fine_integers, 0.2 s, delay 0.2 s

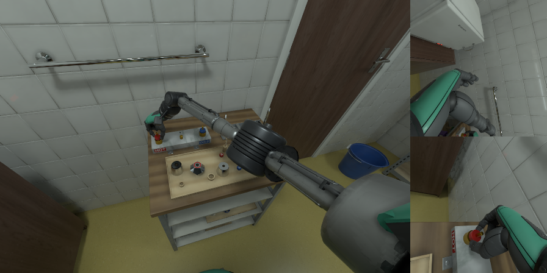R 663 26 70, 1 0 -100, 56 83 0, 12, tips 16 28 125, 15 65 125, 6 45 70, -9 41 62, -21 40 56. L 246 471 440, 85 -50 17, -53 -75 41, 96, tips 15 12 123, 21 -106 124, 4 -106 125, -13 -107 122, -28 -104 102. Base. Head -16 38. Camera 125 -24 549, 69 -22 -69, -27 -96 3
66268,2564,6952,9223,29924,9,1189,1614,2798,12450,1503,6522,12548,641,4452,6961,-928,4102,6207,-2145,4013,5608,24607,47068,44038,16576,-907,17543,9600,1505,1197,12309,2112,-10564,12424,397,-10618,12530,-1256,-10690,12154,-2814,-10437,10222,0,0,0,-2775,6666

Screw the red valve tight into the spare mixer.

66212,2598,6981,9232,29924,-4,1671,586,2541,12454,2398,6793,12539,637,4450,6887,-931,4099,6135,-2083,4026,5527,24554,47059,44053,16572,-909,17546,9600,1503,1196,12310,2112,-10563,12425,397,-10616,12531,-1257,-10692,12153,-2815,-10436,10223,-11,-8,2,-2760,6664
